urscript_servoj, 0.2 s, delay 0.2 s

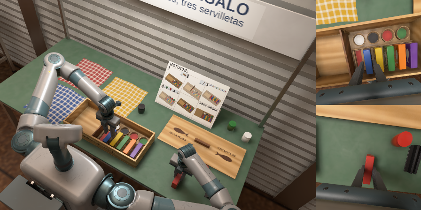R joints 80 72 -88 132 83 -86 61, 430 -364 49, 0 0 -100, -3 -100 0, 27. L joints 104 29 -108 130 92 -74 98, 440 97 90, 0 0 -100, 0 -100 0, 33. Torso joints 693. Base. Camera -221 -472 1390, 59 26 -77, 49 -87 8
servoj([1.4040, 1.2641, -1.5342, 2.3020, 1.4519, -1.5090, 1.0681]) # right
rq_move(200) # right
servoj([1.8132, 0.5141, -1.8831, 2.2666, 1.6085, -1.2905, 1.7106]) # left
rq_move(188) # left
set_torso([0.693])
set_base([0.000, 0.000, 0.0000])

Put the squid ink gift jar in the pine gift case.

servoj([1.4028, 1.2628, -1.5359, 2.3013, 1.4494, -1.5102, 1.0689]) # right
rq_move(214) # right
servoj([1.8913, 0.5213, -1.8188, 2.1731, 1.7532, -1.3479, 1.5925]) # left
rq_move(115) # left
set_base([0.000, 0.000, 0.0004])
